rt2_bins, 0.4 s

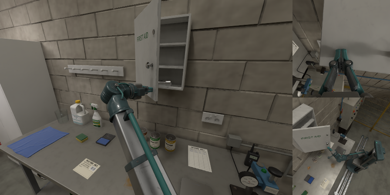R 589 403 561, 94 -32 -15, 16 0 99, 0. Base. Head 22 19. Camera 42 204 723, 88 35 -33, 37 -93 0

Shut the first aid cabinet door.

0 185 85 128 129 127 138 255 128 128 128 128 128
